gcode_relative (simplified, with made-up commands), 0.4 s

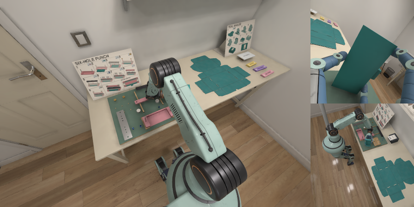R 364 -223 887, -49 -87 1, -87 49 -1, 106, tips 0 -44 147, 58 39 146, -57 39 146. Base. Head -26 56. Camera 39 179 1469, 51 -25 -83, -44 -90 0

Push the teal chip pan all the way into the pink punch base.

G91 G1 X0.2 Y0.0 Z-2.6 A-0.2 B0.1 C0.0 S100.3
M100 (thumb) 0.0 -14.7 0.9
M100 (index) 2.6 3.4 -0.4
M100 (middle) -2.1 4.3 -0.4
